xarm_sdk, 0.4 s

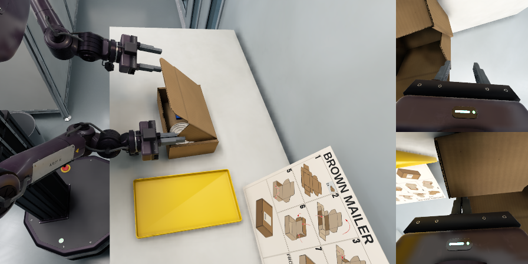R 442 -103 955, 100 -3 0, 3 100 5, 2. L 406 160 1028, 97 -3 -24, 11 94 33, 55. Base. Camera 309 -473 1589, 25 50 -83, 96 -22 16
right.set_servo_cartesian([441.9, -102.8, 954.6, 94.7, 87.2, 93.1])
right.set_gripper_position(16)
left.set_servo_cartesian([405.7, 160.1, 1028.3, 126.0, 66.2, 121.7])
left.set_gripper_position(424)
base.move(0.0, 0.0, 0.0)

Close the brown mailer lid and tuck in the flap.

right.set_servo_cartesian([442.2, -102.3, 954.4, 94.1, 87.1, 92.6])
right.set_gripper_position(7)
left.set_servo_cartesian([463.7, 150.6, 1098.6, 122.0, 40.3, 104.3])
base.move(0.0, -0.2, 0.0)
